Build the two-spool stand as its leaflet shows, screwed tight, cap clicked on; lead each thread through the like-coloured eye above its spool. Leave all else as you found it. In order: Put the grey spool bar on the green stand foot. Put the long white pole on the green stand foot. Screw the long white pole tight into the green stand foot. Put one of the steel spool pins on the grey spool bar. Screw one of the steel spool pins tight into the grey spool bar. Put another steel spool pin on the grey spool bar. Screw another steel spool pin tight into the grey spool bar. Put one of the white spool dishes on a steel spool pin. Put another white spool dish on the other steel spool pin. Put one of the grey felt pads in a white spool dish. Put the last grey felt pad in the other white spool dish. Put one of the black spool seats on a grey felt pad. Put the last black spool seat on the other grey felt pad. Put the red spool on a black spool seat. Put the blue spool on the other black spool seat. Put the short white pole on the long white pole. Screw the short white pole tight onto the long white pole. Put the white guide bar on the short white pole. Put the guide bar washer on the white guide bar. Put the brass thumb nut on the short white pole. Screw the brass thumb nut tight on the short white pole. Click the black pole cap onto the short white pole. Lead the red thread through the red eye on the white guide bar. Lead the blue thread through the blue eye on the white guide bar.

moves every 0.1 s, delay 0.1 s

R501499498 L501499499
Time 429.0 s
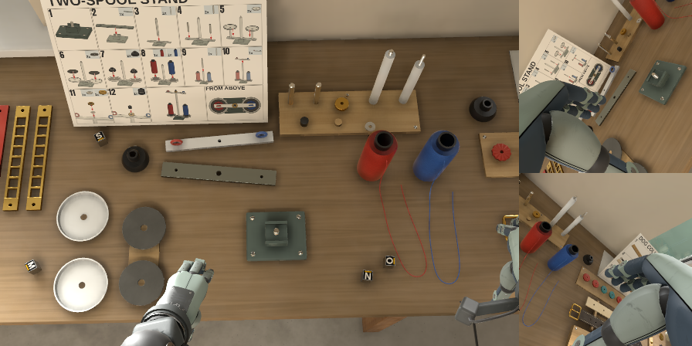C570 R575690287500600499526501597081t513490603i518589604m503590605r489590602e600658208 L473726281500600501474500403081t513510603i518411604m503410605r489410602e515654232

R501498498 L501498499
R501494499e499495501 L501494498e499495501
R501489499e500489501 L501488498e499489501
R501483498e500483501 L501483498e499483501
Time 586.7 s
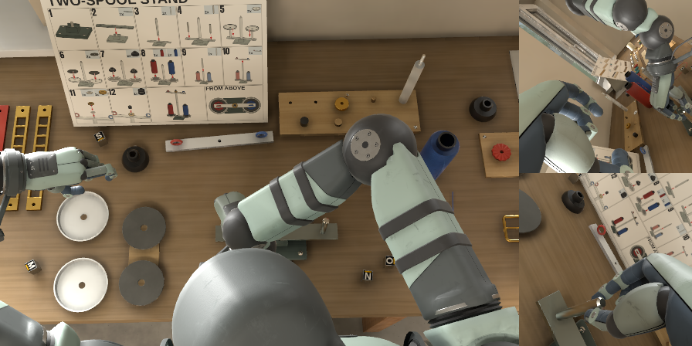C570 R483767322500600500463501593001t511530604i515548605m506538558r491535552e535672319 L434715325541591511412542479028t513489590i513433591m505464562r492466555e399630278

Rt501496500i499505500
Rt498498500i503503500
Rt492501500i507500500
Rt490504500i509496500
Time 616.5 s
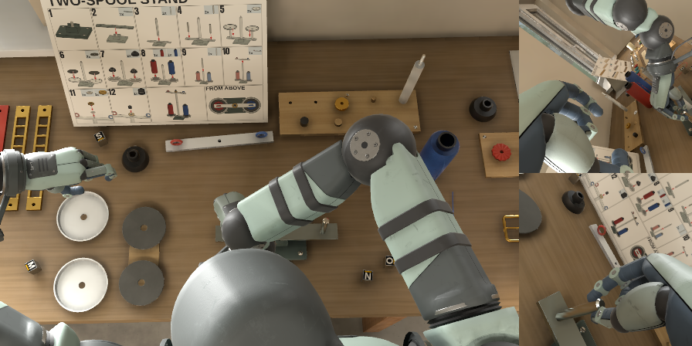C570 R483767322500600500463501593000t505534604i520545605m506538558r491533552e535672319 L434715325541591511412542479028t513489590i513433591m505464562r492466555e399630278

Rt510508497i497491495
Rt511509496i498490495
Rt511510495i498489495
Rt511511495
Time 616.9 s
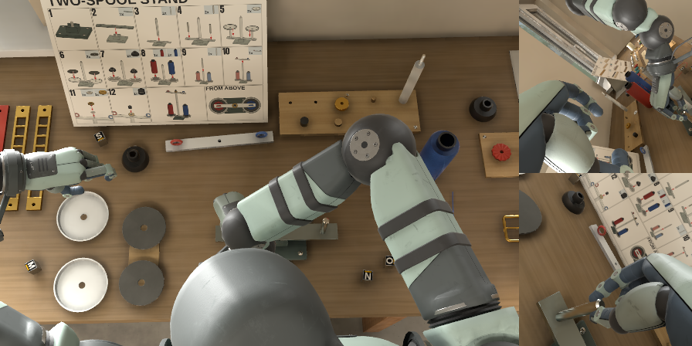C570 R482767322500600500463501593000t506533604i518546605m506538558r491533552e535672319 L434715325541591511412542479028t513489590i513433591m505464562r492466555e399630278

hold
R499499497500500500500
Rt506496501i498503500
Rt505492501i498506500
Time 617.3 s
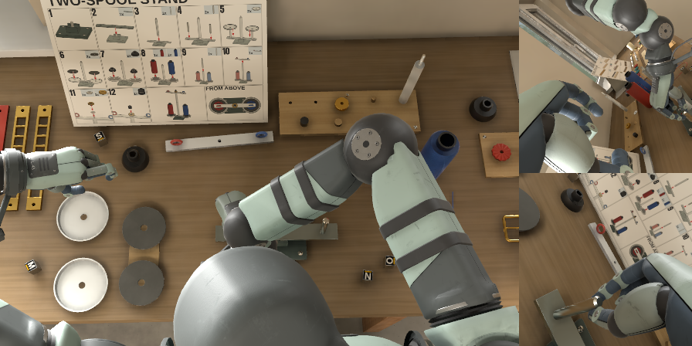C570 R484767323501600500463501593000t510533603i515547605m506538558r491533552e535672319 L434715325541591511412542479028t513489590i513433591m505464562r492466555e399630278

Rt504492501i498507500
Rt499496500i502504500
Rt492500500i507500500
R502499500t489504500i510496500
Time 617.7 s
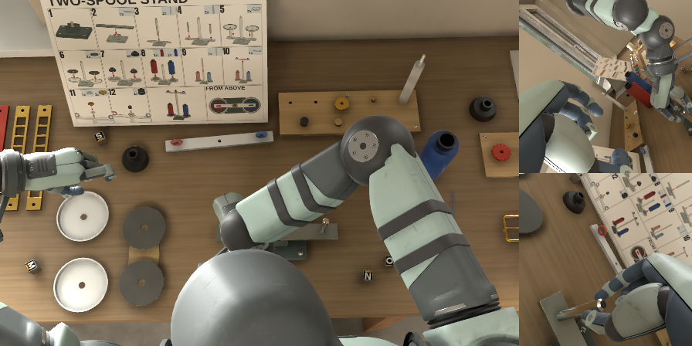C570 R482767322501600500463501593007t513526604i513553605m506538558r491533552e534672319 L434715325541591511412542479028t513489590i513433591m505464562r492466555e399630278

Rt491505500i509495500
Rt498508500i503493500
Rt506511499i497490498
Rt511513498i494486496
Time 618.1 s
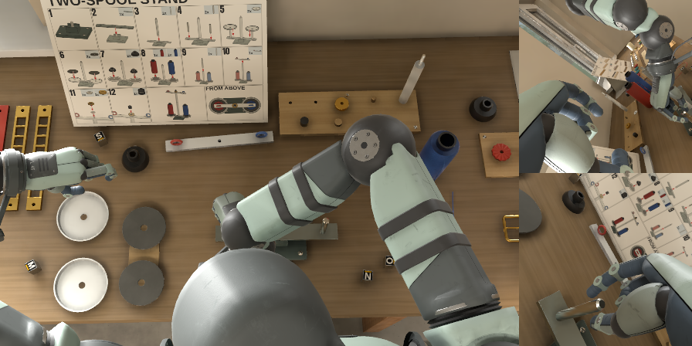C570 R483767322501600500463501593001t503530604i524548605m506538558r491533552e535672319 L434715325541591511412542479028t513489590i513433591m505464562r492466555e399630278

Rt512507499i495491497
Rt511507498i495492496
hold
Rt511509497
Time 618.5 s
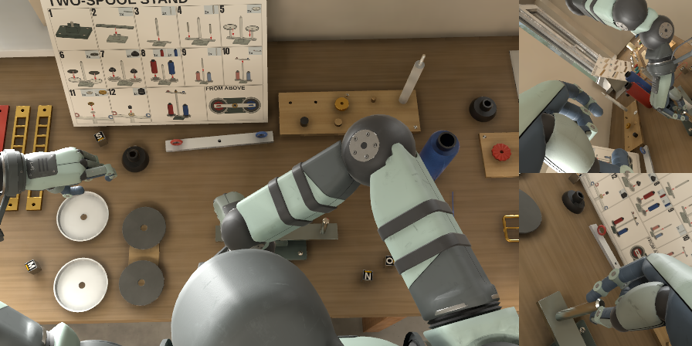C570 R483767322501600500463501593000t506533605i520545605m506538558r491533552e535672319 L434715325541591511412542479028t513489590i513433591m505464562r492466555e399630278

Rt511510496
Rt511511496i498490495
Rt511511495i498489495
Rt511512496
hold
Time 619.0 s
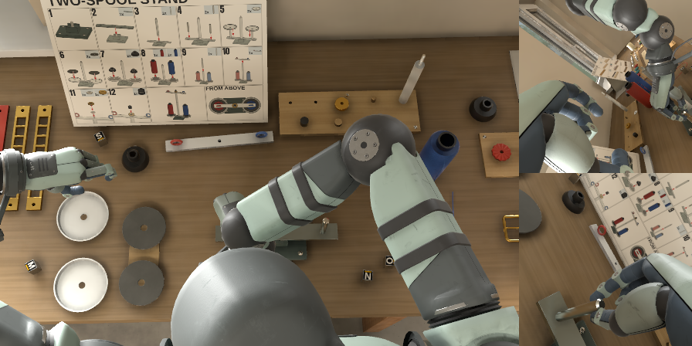C570 R483767323501600500463501593000t507533604i516547605m506538558r491533552e535672319 L434715325541591511412542479028t513489590i513433591m505464562r492466555e399630278

Rt506510496
Rt506503499i499495498
Rt506495500i498504500
Rt506492501i498507500
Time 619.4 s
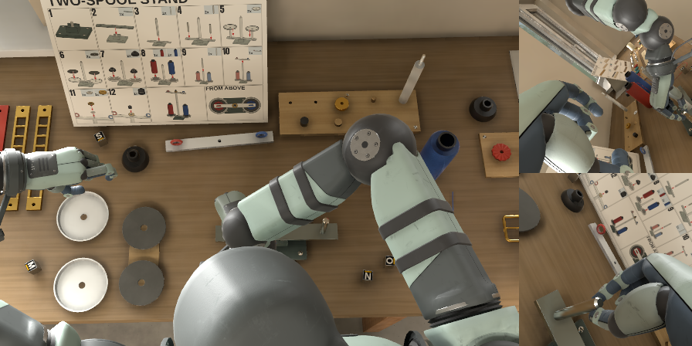C570 R483767323501600500463501593000t508532603i514547605m506538558r491533552e535672319 L434715325541591511412542479028t513489590i513433591m505464562r492466555e399630278

hold
Rt503497500
Rt500499500i501501500
Rt498500500
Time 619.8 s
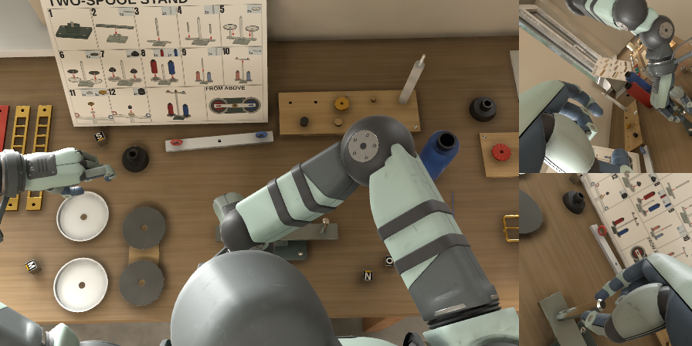C570 R482767322501600500463501593008t514525604i513553605m506538558r491533552e535672319 L434715325541591511412542479028t513489590i513433591m505464562r492466555e399630278

Rt500500501i499500500
Rt500500501m500500502r500500502
Ri499500501m499500502r500500503
Ri500500501
Rt500500499m500500501 Lt500502503i500496502m500499503
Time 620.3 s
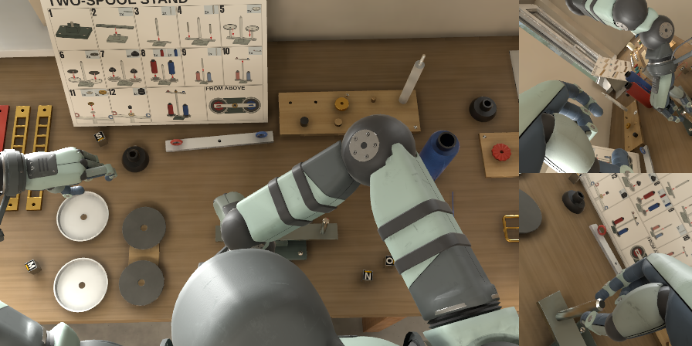C570 R483767322501600500463501593008t513525605i513554605m506538560r491533554e535672319 L434715325541591511412542479028t513489590i513433591m505464562r492466555e399630278

Lt501511509i500484505m499493517r500500509
Lt501524509i502471503m498467533r498485532
Rm500499501 Lt500534501i504464497m497441529r497448540
Lt499532491i505475495m496437513r496432526
